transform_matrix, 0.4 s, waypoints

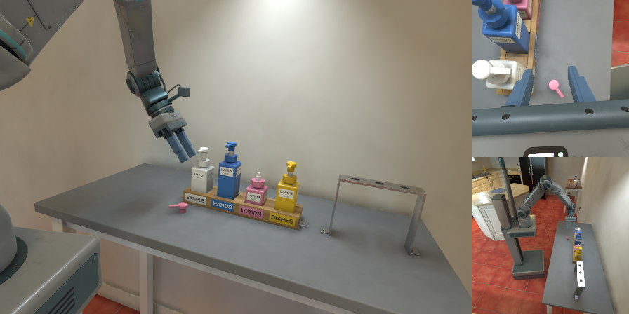R 538 -157 170, -7 -56 -82, -99 12 1, 47. Base. Camera -173 -338 367, 96 7 -26, 9 -99 8
matrix: -0.092 -0.993 -0.075 0.538 -0.818 0.119 -0.563 -0.157 0.568 0.009 -0.823 0.170; gripper: 0.047
base: 0.000 0.000 0.000

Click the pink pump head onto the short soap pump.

matrix: 0.153 -0.979 0.137 0.536 -0.691 -0.205 -0.693 -0.148 0.706 0.011 -0.708 0.111
